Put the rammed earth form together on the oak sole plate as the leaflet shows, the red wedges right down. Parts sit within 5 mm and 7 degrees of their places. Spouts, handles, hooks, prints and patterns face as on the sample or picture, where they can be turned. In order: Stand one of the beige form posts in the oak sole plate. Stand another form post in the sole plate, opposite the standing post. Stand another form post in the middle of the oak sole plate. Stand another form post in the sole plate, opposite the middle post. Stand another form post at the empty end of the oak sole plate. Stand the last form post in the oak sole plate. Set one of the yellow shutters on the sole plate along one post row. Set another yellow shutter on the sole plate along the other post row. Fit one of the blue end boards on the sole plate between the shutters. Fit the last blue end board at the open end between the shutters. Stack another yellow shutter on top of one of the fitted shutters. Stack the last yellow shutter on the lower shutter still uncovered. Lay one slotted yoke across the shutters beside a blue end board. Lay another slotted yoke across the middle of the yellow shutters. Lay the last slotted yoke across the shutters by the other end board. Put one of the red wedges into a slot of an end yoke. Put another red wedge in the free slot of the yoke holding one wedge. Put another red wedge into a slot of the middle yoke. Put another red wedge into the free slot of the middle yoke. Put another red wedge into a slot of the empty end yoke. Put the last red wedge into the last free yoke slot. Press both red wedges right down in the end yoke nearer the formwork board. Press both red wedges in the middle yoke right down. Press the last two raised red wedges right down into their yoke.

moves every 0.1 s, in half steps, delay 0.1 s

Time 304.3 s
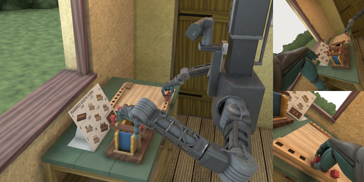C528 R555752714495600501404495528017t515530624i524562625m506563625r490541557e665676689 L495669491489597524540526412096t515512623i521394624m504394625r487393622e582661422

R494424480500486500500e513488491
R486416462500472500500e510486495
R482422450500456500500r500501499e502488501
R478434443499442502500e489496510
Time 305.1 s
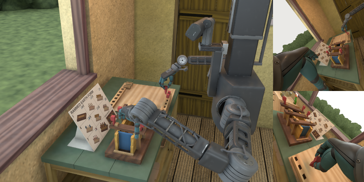C528 R548726693495600498408494462017t515530624i524562625m506563625r490543556e661675692 L495669491489597524540526412096t515512623i521394624m504394625r487393622e582661422

R473470430502434501500
R472474429502434501500
R473476428500434500500
R471478427500434500500
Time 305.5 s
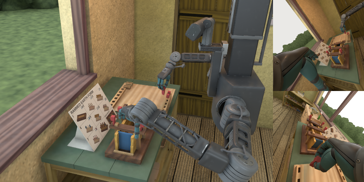C528 R543720678495600496436494423017t515530624i524562625m506563625r490543556e648673699 L495669491489597524540526412096t515512623i521394624m504394625r487393622e582661422

R471482427502436501500
R472484425502436501500
R472484425500434500500
R472486425501434498500
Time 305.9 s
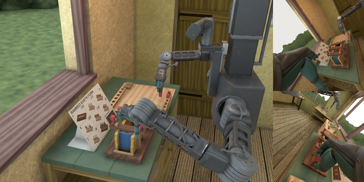C528 R537715660497600495486495401017t515530624i524562625m506563625r490543556e628668705 L495669491489597524540526412096t515512623i521394624m504394625r487393622e582661422

R472488425503436499500
R472490422502436501500
R472490422502436501500e383466489
R472492422502436501500e380464480
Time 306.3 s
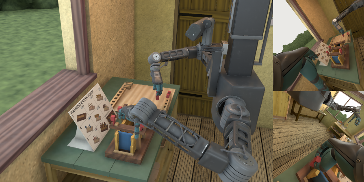C528 R532713644499600496533497406017t515530624i524562625m506563625r490543556e604662705 L495669491489597524540526412096t515512623i521394624m504394625r487393622e582661422

R472492425502434501500e384462470
R473496423503434499500e381472459
R473496423504436500500e383478448
R473498421503436499500e387482439
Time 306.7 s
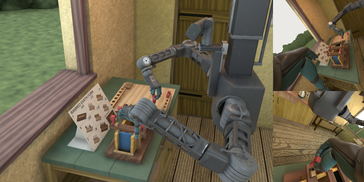C528 R527712630501600498569498427017t515530624i524562625m506563625r490543556e579655696 L495669491489597524540526412096t515512623i521394624m504394625r487393622e582661422

R472500418502436501500e390480427
R471502417503438502500
R471506417503450502500
R473508421503464499500
